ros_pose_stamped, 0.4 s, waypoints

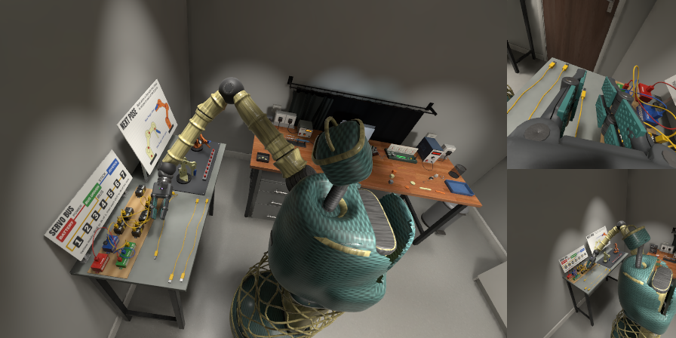R 698 -125 155, -3 91 -42, 100 3 0, 27. Base. Camera 400 503 1140, -10 -71 -70, -99 -1 15
pose: {position: {x: 0.6985, y: -0.1251, z: 0.1551}, orientation: {x: -0.589, y: -0.603, z: -0.374, w: 0.387}}
gripper: {position: 0.0271}
base: {forward: 0.0000, left: 0.0000, turn_left: 0.000}

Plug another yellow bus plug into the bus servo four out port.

pose: {position: {x: 0.6975, y: -0.1048, z: 0.1406}, orientation: {x: -0.578, y: -0.592, z: -0.390, w: 0.404}}
